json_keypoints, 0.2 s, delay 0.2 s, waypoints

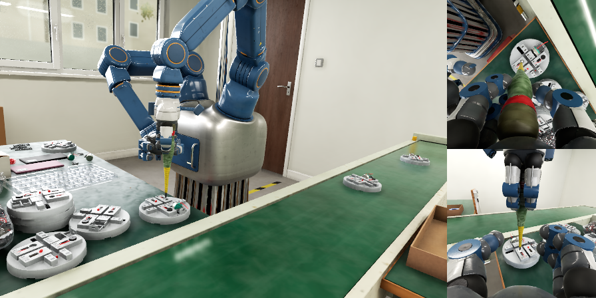R 424 204 133, 46 89 0, 89 -46 -1, 48, tips 0 -36 116, 15 34 117, -15 34 117. L 471 287 178, 0 0 -100, 61 80 0, 17, tips 0 23 115, 17 -22 117, -16 -12 116. Camera 929 907 360, -71 -66 -24, -69 72 8
{"right": {"points": [369.1, 97.6, 132.9, 393.9, 219.8, 133.2, 454.2, 188.7, 132.8], "thumb": [0.0, -36.4, 115.5], "index": [14.9, 34.0, 117.2], "middle": [-15.1, 34.2, 117.4]}, "left": {"points": [471.2, 287.3, 298.5, 482.6, 301.9, 178.4, 460.1, 272.2, 178.5], "thumb": [0.0, 23.2, 115.4], "index": [16.6, -21.7, 117.1], "middle": [-16.2, -11.6, 116.2]}}

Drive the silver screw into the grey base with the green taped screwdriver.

{"right": {"points": [369.1, 97.3, 132.9, 393.3, 219.8, 132.4, 454.5, 188.3, 132.5], "thumb": [0.0, -36.7, 115.5], "index": [15.7, 34.2, 117.2], "middle": [-15.2, 33.7, 117.4]}, "left": {"points": [470.6, 287.7, 296.1, 477.5, 296.2, 176.1, 464.1, 278.7, 176.1], "thumb": [1.0, 13.9, 110.1], "index": [6.5, -6.6, 107.9], "middle": [-8.2, -11.2, 114.8]}}
